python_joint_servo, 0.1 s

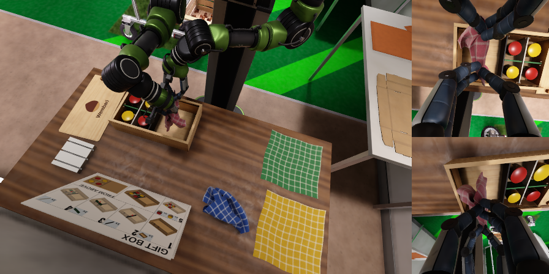R joints -5 8 91 43 -108 107, 457 -118 225, -25 -1 -97, 6 -100 0, 0, tips 0 -4 146, 12 8 147, -12 3 147. L joints -50 -3 105 14 -61 135, 381 -123 225, 29 2 -96, 5 -100 0, 0, tips 0 5 147, 12 -7 148, -12 -9 147. Torso joints 843. Base. Camera 772 98 813, -41 -8 -91, -33 94 7
right.servo_j([-0.081, 0.148, 1.597, 0.748, -1.877, 1.874])
right.gripper.move(0.000)
right.move_thumb(0.000, -0.004, 0.146)
right.move_index(0.012, 0.008, 0.147)
right.move_middle(-0.012, 0.003, 0.147)
left.servo_j([-0.876, -0.057, 1.828, 0.238, -1.058, 2.350])
left.gripper.move(0.000)
left.move_thumb(0.000, 0.005, 0.147)
left.move_index(0.012, -0.007, 0.148)
left.move_middle(-0.012, -0.009, 0.147)
torso.move(0.843)
base.move(0.000, 0.000, 0.000)

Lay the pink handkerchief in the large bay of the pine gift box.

right.servo_j([-0.083, 0.146, 1.531, 0.735, -1.824, 1.827])
right.move_thumb(0.000, 0.006, 0.142)
right.move_index(0.012, -0.001, 0.144)
right.move_middle(-0.012, -0.001, 0.144)
left.servo_j([-0.874, -0.063, 1.765, 0.250, -0.991, 2.329])
left.move_thumb(0.000, -0.006, 0.142)
left.move_index(0.012, 0.001, 0.144)
left.move_middle(-0.012, -0.001, 0.144)
